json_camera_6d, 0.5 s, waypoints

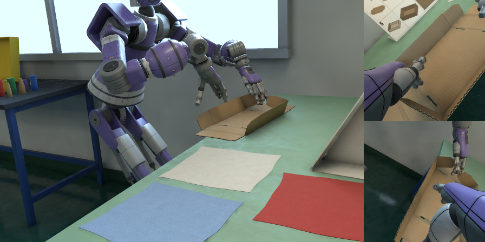R 91 -68 1452, -7 99 10, 64 -4 77, 96, tips 15 -6 124, 24 142 99, 5 151 105, -13 129 111. L 286 -92 1680, 4 94 33, -56 -25 79, 0, tips 55 -104 74, 19 -105 124, 4 -107 125, -15 -127 115. Base. Camera 1228, -8 -96 -27
{"right": {"position": [0.091, -0.068, 1.452], "rotation": [-0.763, -0.118, 0.635, 0.643, -0.038, 0.765], "gripper": 0.096, "thumb": [0.015, -0.006, 0.124], "index": [0.024, 0.142, 0.099], "middle": [0.005, 0.151, 0.105], "ring": [-0.013, 0.129, 0.111]}, "left": {"position": [0.286, -0.092, 1.680], "rotation": [-0.829, 0.210, -0.518, -0.558, -0.252, 0.791], "gripper": 0.000, "thumb": [0.055, -0.104, 0.074], "index": [0.019, -0.105, 0.124], "middle": [0.004, -0.107, 0.125], "ring": [-0.015, -0.127, 0.115]}, "base": [0.000, 0.000, 0.000]}

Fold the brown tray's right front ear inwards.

{"right": {"position": [0.017, -0.060, 1.464], "rotation": [-0.682, -0.156, 0.714, 0.725, -0.022, 0.688], "gripper": 0.096, "thumb": [0.015, -0.007, 0.124], "index": [0.024, 0.143, 0.099], "middle": [0.004, 0.150, 0.105], "ring": [-0.013, 0.129, 0.111]}, "left": {"position": [0.282, -0.088, 1.681], "rotation": [-0.878, 0.188, -0.440, -0.477, -0.283, 0.832], "gripper": 0.000, "thumb": [0.055, -0.104, 0.074], "index": [0.019, -0.106, 0.124], "middle": [0.004, -0.107, 0.125], "ring": [-0.014, -0.129, 0.113]}, "base": [0.000, 0.000, 0.000]}
